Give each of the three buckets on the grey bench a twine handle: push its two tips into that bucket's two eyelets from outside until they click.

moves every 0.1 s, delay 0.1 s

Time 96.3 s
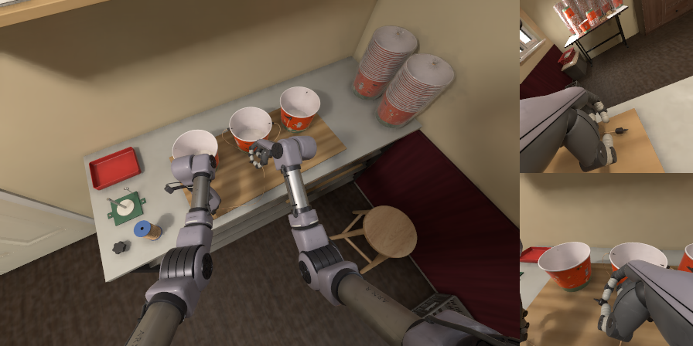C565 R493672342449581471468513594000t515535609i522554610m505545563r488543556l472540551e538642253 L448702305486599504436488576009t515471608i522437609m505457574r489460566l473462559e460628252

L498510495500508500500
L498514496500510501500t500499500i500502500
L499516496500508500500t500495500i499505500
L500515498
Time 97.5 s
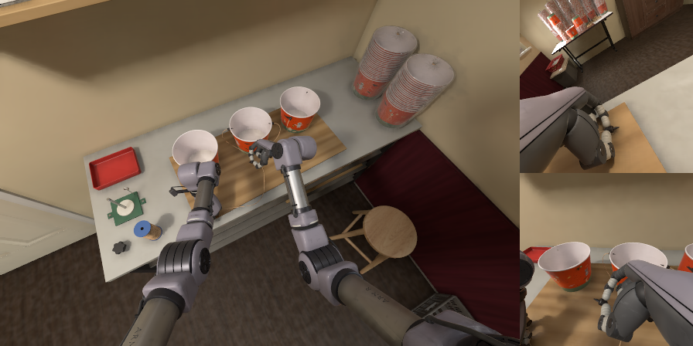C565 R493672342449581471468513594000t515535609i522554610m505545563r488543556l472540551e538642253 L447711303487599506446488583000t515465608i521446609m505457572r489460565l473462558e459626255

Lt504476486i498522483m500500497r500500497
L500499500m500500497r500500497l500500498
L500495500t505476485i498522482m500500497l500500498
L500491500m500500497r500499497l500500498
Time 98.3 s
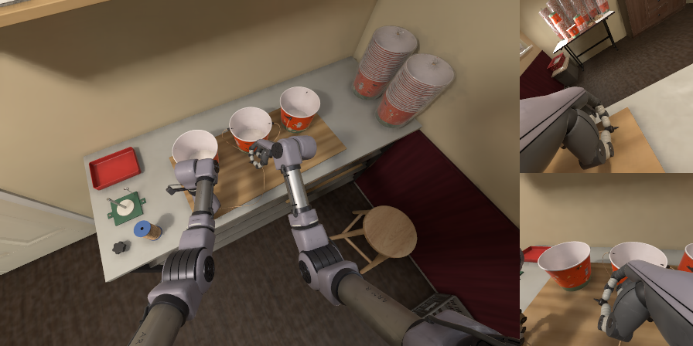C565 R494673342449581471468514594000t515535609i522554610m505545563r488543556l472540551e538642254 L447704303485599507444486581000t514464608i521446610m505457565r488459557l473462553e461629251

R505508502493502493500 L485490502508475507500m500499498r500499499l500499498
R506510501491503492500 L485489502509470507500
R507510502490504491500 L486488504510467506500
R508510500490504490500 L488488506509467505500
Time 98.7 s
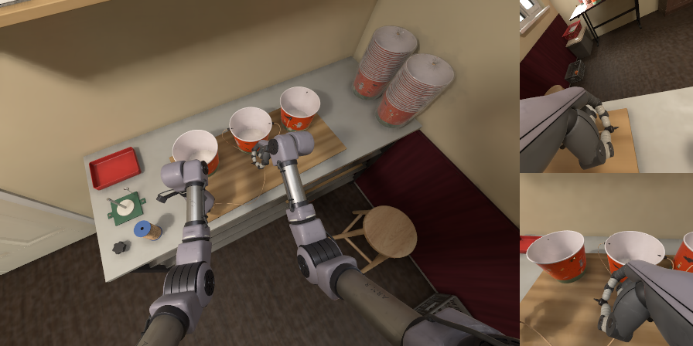C565 R496677342456582463474527593000t515535609i522554610m505545563r488543556l472540551e537640257 L441699305473596511420471553000t514464608i521446610m505456563r488458556l472460551e460635243

R509509499491504489500t503513494i499485487 L492487508508467503500
R510508497492506489500 L495485510507466501500
R511506495492507489500t503514494i499484487 L499483510505467499500
R513505493492507488500t504516492i499483486 L503480510504467496500
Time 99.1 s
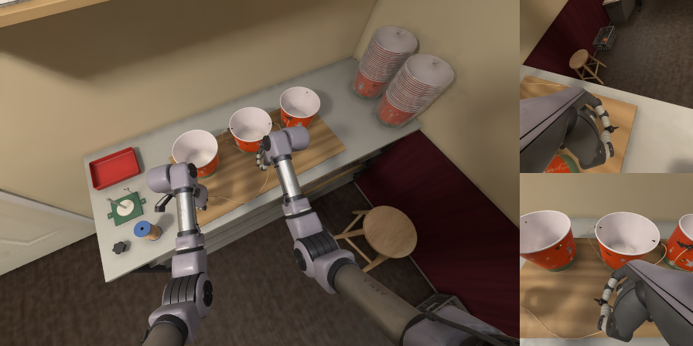C565 R501680341465583456485542590000t515535609i521554609m505545563r488543556l472540551e535637261 L437693308465594505407465507000t514464608i521446610m505456563r488458556l472460551e459639237

R514504493492507487500t504517492i499482486 L507476510503466494500
R514504492493508487500t504520490i498481484 L508474508502467492500
R514504492493508488500t505522488i499479482 L509473507502469490500
R513503493493506489500t505524486i498477479 L508475505502473489500
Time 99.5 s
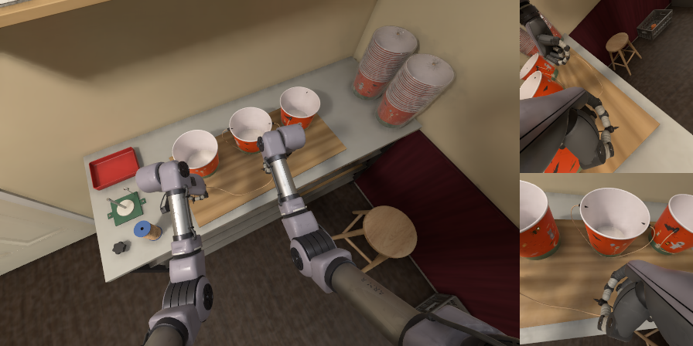C565 R507682338474583450504552585000t515535609i521554609m505545563r488543556l472540551e532636261 L440683311474596494411474462000t514464608i521446610m505456563r488458556l472460551e459640235

R509502496494504491500 L507481503501481491500
R504501498497502494500 L504489501500489495500
L502495500500495498500
hold
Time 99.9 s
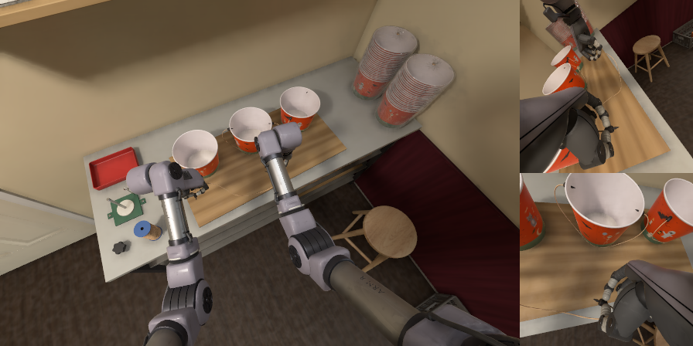C565 R510683336480582446514557581000t515535609i521554609m505545563r488543556l472540551e531635262 L443677312486599491421483441000t514464608i521446610m505456563r488458556l472460551e459642234

R500500500500500500500
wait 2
Lt506476485i498523480m500499500l500499500
B501502504
B506507518
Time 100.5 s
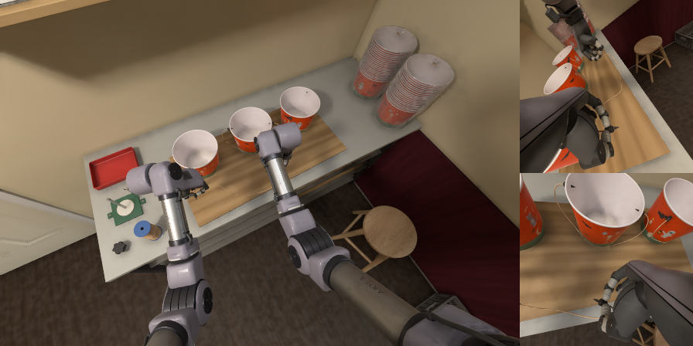C565 R510683336480582446514557581000t515535609i521554609m505545563r488543556l472540551e531634262 L443676312486599491422483440000t514464608i521446610m505455563r488458556l472460551e459642233

B512515536
B516521550
B517523552
R500500499 B514519543
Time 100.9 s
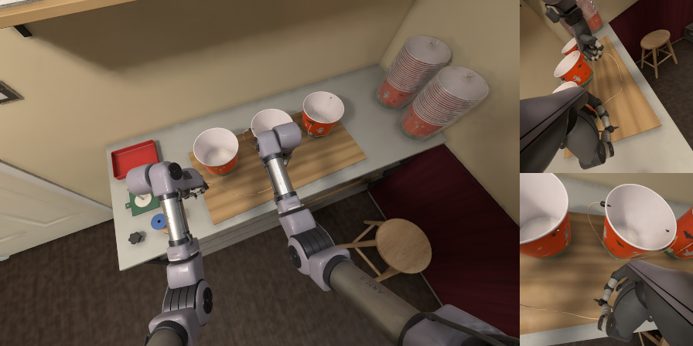C565 R507684337481582446513557581000t515535609i521554609m505545563r488543556l472540551e531636263 L440677313486599491422483439000t514464608i521446610m505455563r488458556l472459551e459643234

B508511525
hold
hold
hold
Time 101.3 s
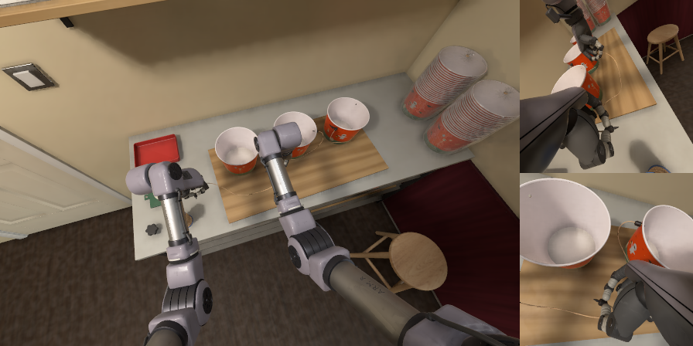C566 R505685335480582446515557581000t515535609i521554609m505545563r488543556l472540551e525637261 L438679312486599491421484441000t514464608i521446610m505455563r488458556l472459551e453644232

hold
hold
hold
L500500501
R499499503501501499500 L501500508502496499500
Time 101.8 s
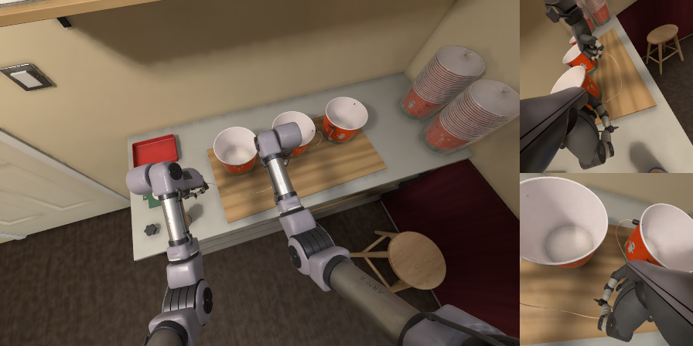C566 R505685335480582446515557581000t515535609i521554609m505545563r488543556l472540551e525637261 L438679311486599491421483441000t514464608i521446610m505455563r488458556l472459551e453644233

R499497506502503499500 L502499517505491497500
R497495511503505498500 L505499532508483494500
R497494515503507496500 L506499545511477491500
R496493518504508495500 L505498554514473488500
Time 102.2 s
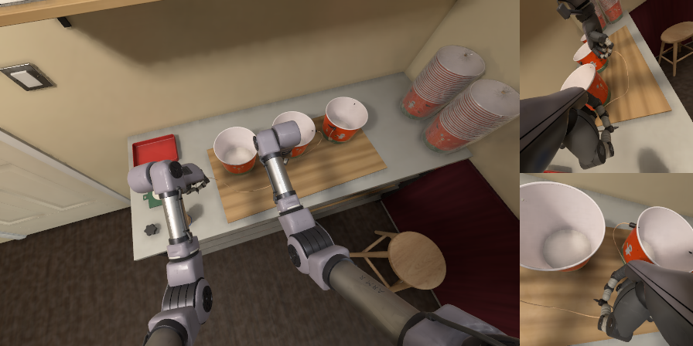C566 R504684337479583449519555582000t515535609i521554609m505545563r488543556l472540551e524636262 L439679319491600495429490430000t514464608i521446610m505455563r488458556l472459551e453644234

R495492520504509495500 L504498559515471486500
R495492519504509496500 L503499559515471484500
R496491519505509496500 L503498560516472483500
R497491517505509496500t505525485i498478481 L503498558516473483500
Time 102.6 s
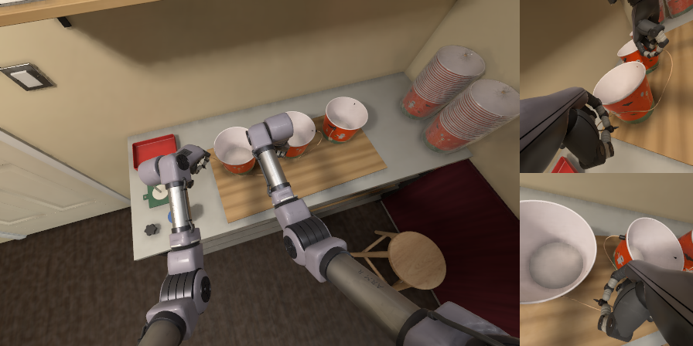C566 R503681345479587456532549581000t515535609i521554609m505545563r488543556l472540551e522632267 L442678343509599513462516409000t514464608i521446610m505455563r488458556l472459551e452640240

R496492515505508496500 L503500555516475484500
R496493513504507496500 L503500546514478486500
R497495510503505497500t505521488i499480484m500501499 L503499532511484490500
R498497505502503498500t504516492i499484488m500501498r500501499l500501499 L503500517507490494500
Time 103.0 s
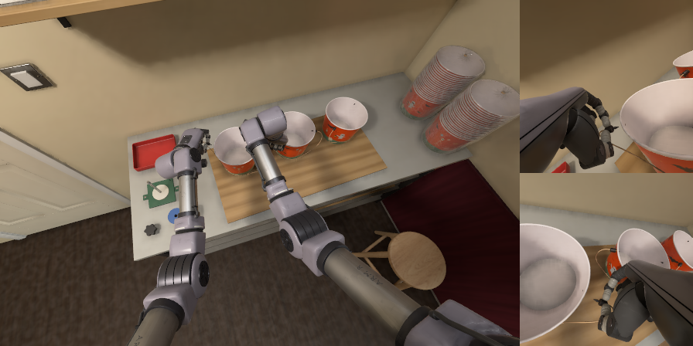C566 R501678352479591464544541580000t515535609i521554609m505545563r488543556l472540551e519628270 L443678366522590538500539408000t514464608i521446610m505455563r488458556l472459551e452634248

Rt503511494i499488491 L502501506
R500500500
Rm500500501r500499500
hold
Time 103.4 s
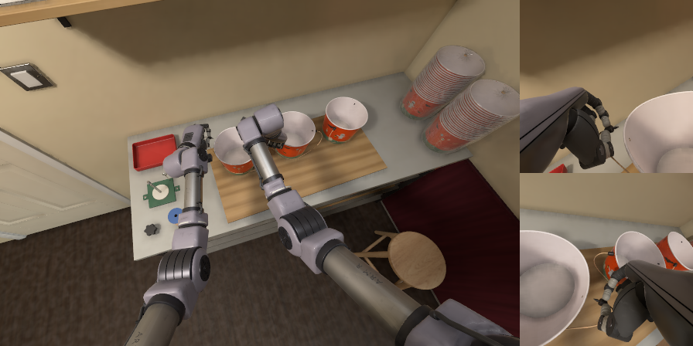C566 R501678353480592466547539579000t515535609i521554609m505546561r488544555l472541550e519626271 L444678370523586545510544411000t514464608i521446610m505455563r488458556l472459551e452632250

hold
L500500500
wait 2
R499503500 L499502501
R499506500500499501500 L499505501
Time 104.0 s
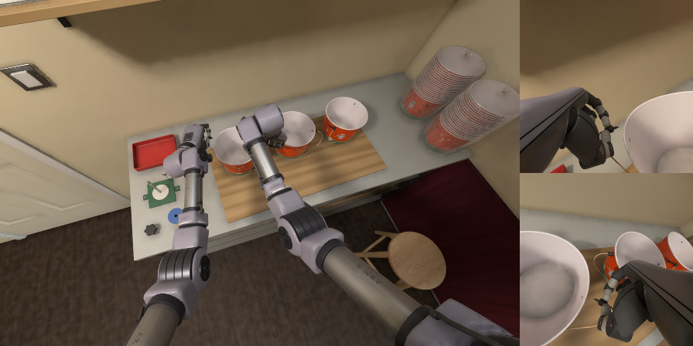C566 R501677354480592466547539579000t515535609i521554609m505546562r488543555l472541550e519626271 L444678370523586545510544411000t514464608i521446610m505455563r488458556l472459551e452632250

R498510500500498501500 L498510501t507477486i499523479
R498513500501497501500 L499514501500501500500
R497514500 L500514500
R497512500 L501511500
